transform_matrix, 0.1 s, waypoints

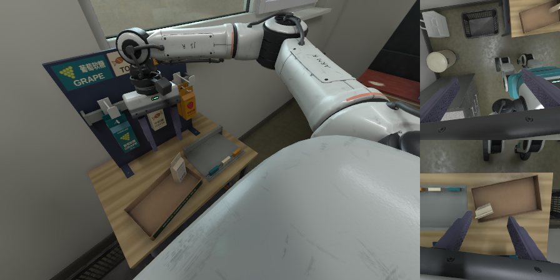R 465 -190 256, -13 2 -99, 17 99 0, 72. L 257 270 626, 0 0 -100, 0 -100 0, 128. Base. Head -44 47. Camera 128 -55 618, 50 -47 -73, -69 -72 0
right matrix: -0.976 0.170 -0.134 0.465 0.168 0.985 0.024 -0.190 0.136 0.001 -0.991 0.256; gripper: 0.072
left matrix: 1.000 0.001 0.001 0.257 0.001 -1.000 -0.001 0.270 0.001 0.001 -1.000 0.626; gripper: 0.128
base: 0.000 0.000 0.000
head: -0.760 0.816

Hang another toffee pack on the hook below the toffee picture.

right matrix: -0.988 -0.059 -0.142 0.463 -0.058 0.998 -0.012 -0.197 0.142 -0.004 -0.990 0.247
left matrix: 1.000 0.001 0.001 0.258 0.001 -1.000 -0.001 0.270 0.001 0.001 -1.000 0.626
head: -0.760 0.809
